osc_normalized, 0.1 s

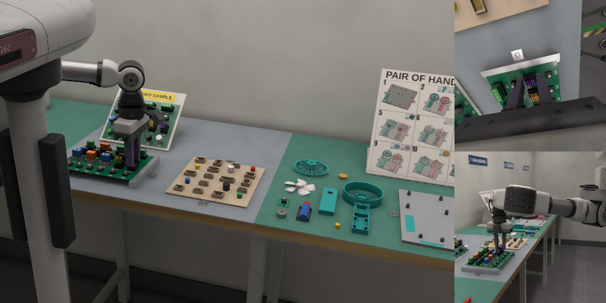R 660 -58 850, -1 1 -100, -100 4 1, 25. Camera -449 -550 1427, 89 19 -41, 23 -97 5

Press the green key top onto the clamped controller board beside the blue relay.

[-0.003, -0.002, 0.029, 0.000, 0.000, 0.000, 0.45]
